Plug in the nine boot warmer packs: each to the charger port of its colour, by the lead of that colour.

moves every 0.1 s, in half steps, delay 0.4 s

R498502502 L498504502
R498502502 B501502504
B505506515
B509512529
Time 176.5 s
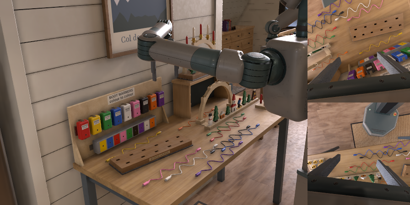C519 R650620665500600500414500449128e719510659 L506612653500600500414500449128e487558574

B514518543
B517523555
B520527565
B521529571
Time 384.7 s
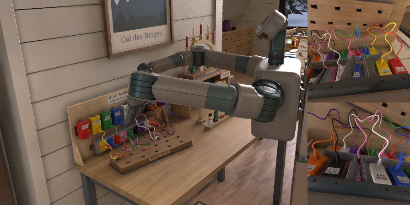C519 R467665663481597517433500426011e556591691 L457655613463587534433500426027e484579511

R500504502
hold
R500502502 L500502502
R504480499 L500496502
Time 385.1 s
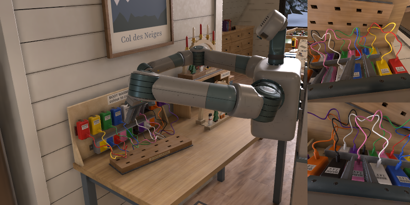C519 R467664663481597517433500426026e556591691 L458655613463586534433500426027e484579510

R512454490 L500488500
R532430474 L502476500
R551420457 L504466499
R569424443 L506456499
R576432434 L506452499
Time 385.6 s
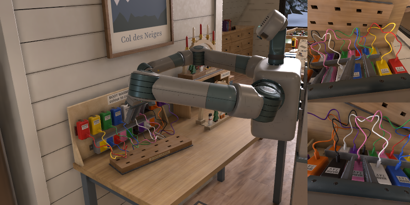C519 R468663663481597517433500426026e556589691 L458654613463586534433500426027e484579510

R571446437 L504454499
R560456448 L500460498e509470479
R546466460 L500472500
R532478472 L498480502
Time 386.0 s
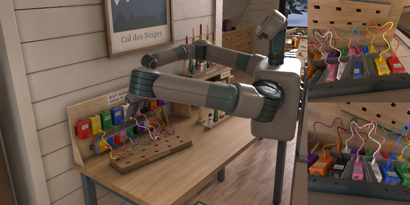C519 R477649655481597517433500426026e560580693 L459648612463586534433500426027e485575509

R518488486 L500492502
hold
hold
R500504502
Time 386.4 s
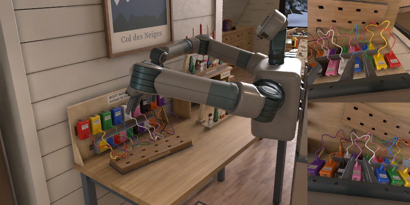C519 R487641646481597517433500426026e562575694 L459640612463586534433500426027e486571508

hold
hold
hold
hold
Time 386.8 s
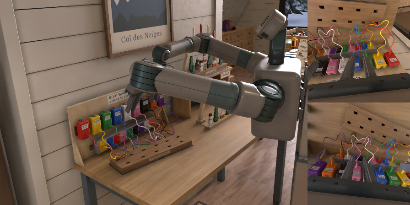C519 R488639644481597517433500426026e563574694 L459640612463586534433500426027e486570508

hold
hold
hold
hold
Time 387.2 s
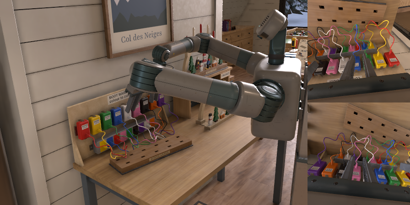C519 R488639644481597517433500426026e562574694 L459639612463586534433500426027e486570508

hold
hold
hold
hold
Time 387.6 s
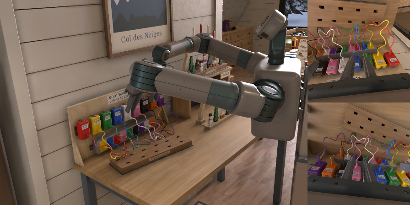C519 R488640644481597517433500426026e562574694 L459639612463586534433500426027e486570508

done
